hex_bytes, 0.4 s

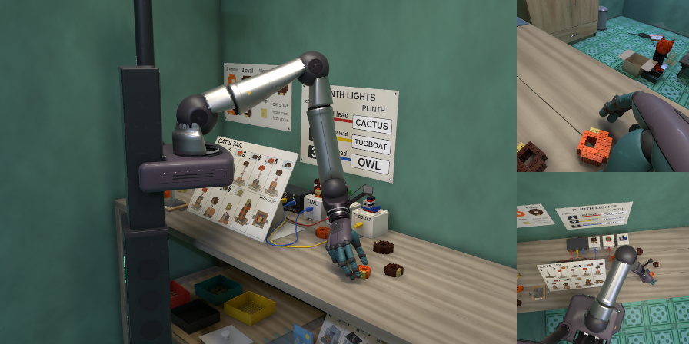R 271 578 1288, 45 87 -22, -45 0 -89, 81, tips 15 -1 125, 24 95 126, 7 95 125, -10 40 66, -21 39 59. Base. Camera 602, 0 24 97, 100 0 0

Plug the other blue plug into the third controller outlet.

82D7EA4C08DE8B369627F800800800800800800800800800800800800800800800800800800
